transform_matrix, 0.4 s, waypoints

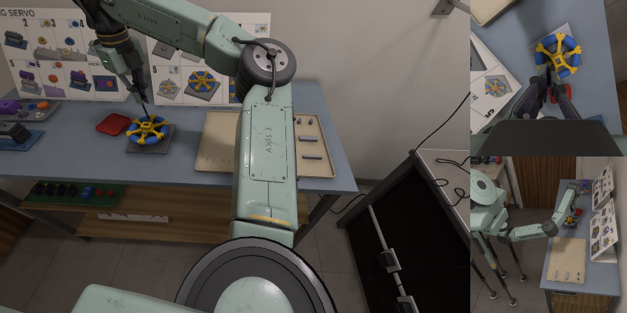R 643 379 147, 0 0 -100, -94 33 0, 4. Base. Camera 230 16 488, 60 13 -79, 21 -98 0
matrix: -0.333 -0.943 0.002 0.643 -0.943 0.333 -0.001 0.379 0.000 -0.002 -1.000 0.147; gripper: 0.004
base: 0.000 0.000 0.000

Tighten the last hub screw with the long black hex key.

matrix: 0.590 -0.807 0.002 0.648 -0.807 -0.590 0.001 0.380 0.001 -0.002 -1.000 0.147; gripper: 0.000
